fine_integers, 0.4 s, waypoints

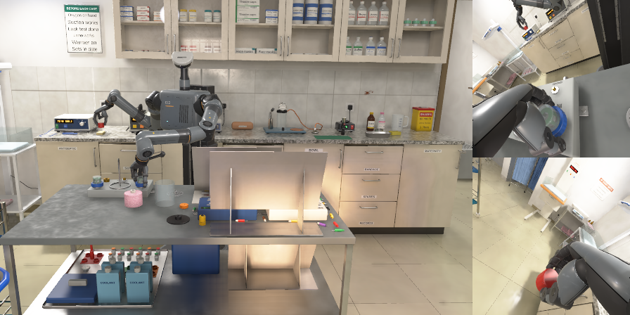R 87 -677 223, 0 1 -100, 45 -90 0, 32, tips 17 21 123, 26 70 125, 6 69 125, -14 43 57. L 604 120 64, 0 1 -100, 43 90 1, 62, tips 16 -8 124, 27 -87 125, 6 -87 125, -13 -41 61. Base. Camera 2042 1392 656, -86 -45 -24, -46 89 2
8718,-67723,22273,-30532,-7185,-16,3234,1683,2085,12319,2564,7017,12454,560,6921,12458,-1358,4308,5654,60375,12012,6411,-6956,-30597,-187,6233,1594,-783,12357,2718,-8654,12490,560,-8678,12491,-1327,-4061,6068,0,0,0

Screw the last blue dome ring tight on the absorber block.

8696,-67726,22274,-30542,-7184,-18,1772,1745,3476,12024,2560,6394,12303,560,6141,12190,-1342,4249,5605,60282,11968,6391,5032,-31049,-43,6366,1694,-683,12357,2678,-8633,12483,560,-8674,12491,-1316,-3988,6671,-1,0,-5
